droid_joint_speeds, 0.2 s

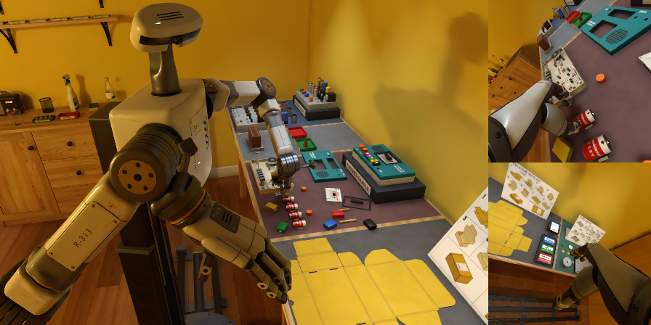R joints -50 71 95 119 93 -98 10, 327 -502 491, 0 0 -100, 100 0 0, 96, tips 15 -12 123, 21 106 124, 4 106 125, -13 107 122, -28 104 102. L joints 67 61 -116 111 -128 91 -7, 341 403 49, -1 2 -100, 29 -96 -2, 38, tips 15 -19 125, 24 -72 126, 6 -72 126, -10 -40 66, -21 -39 60. Torso joints 820. Base. Camera 408 -871 891, -16 86 -48, 99 16 -5

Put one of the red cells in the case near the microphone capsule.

[0.00, 0.00, 0.00, 0.00, 0.00, 0.00, 0.00, 0.00, 0.000, 0.000, 0.000, 0.000, 0.000, 0.000, 0.000, 0.000, 0.000, 0.000, 0.000, 0.000, 0.000, 0.000, 0.000, -0.02, -0.11, 0.07, -0.10, 0.05, -0.05, 0.00, 0.69, 0.006, -0.028, -0.005, 0.000, 0.015, -0.005, 0.000, 0.021, -0.005, -0.001, -0.002, -0.006, -0.001, 0.000, -0.005, 0.000, 0.000, 0.000, 0.00]
